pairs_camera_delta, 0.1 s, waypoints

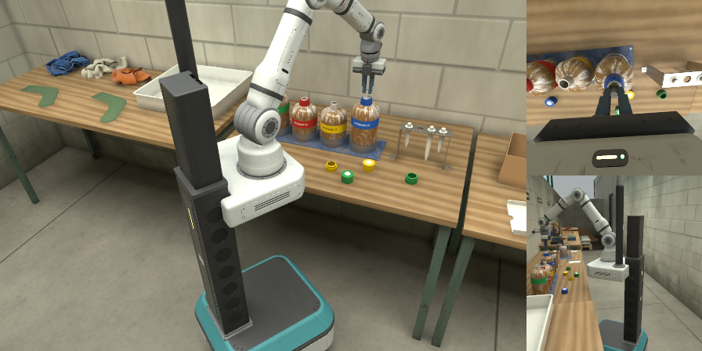R 399 -329 1566, 8 80 60, 89 21 -40, 12. Base. Camera 966, -8 -80 -60

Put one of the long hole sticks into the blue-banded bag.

position x=+1 y=+11 z=+9 rotation rx=-0.3 ry=+0.5 rz=+0.1 grip=-12 | base forward=+0 left=+0 turn_left=+0.0
